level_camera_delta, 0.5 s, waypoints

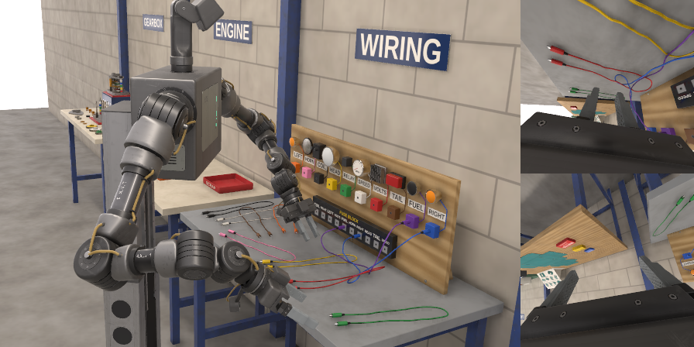R 116 632 1152, 82 57 11, -14 0 99, 110. L 191 733 1840, 44 74 -50, 84 -15 52, 30. Base. Camera 865, 1 27 96, 100 -3 0

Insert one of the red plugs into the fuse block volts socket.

R500500500 L472520443500572502500 B500500500
